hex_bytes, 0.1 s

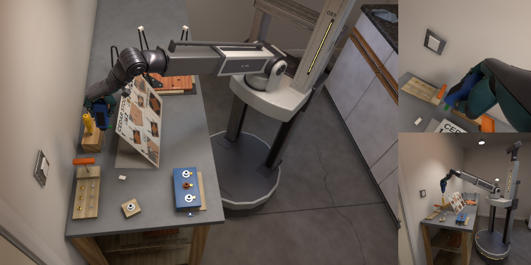R -277 806 694, -5 99 -13, -100 -6 -7, 35, tips 16 22 122, 21 73 123, 5 72 123, -12 71 119, -28 69 108. Base. Camera 1192, 6 79 61, 100 -7 0

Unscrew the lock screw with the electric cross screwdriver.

8C572782481A8017FAC6C800800800800800800800800800800800800800800800800800800
